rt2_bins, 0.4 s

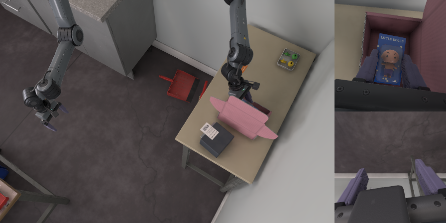R 539 -337 851, 16 16 -98, -89 45 -7, 94. L 550 568 913, 40 42 -81, 73 -68 0, 46. Base. Camera 1009 213 2040, -37 -1 -93, 6 100 -4

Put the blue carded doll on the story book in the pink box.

0 128 128 128 128 128 128 0 134 136 128 128 129 140 142 128 128 128
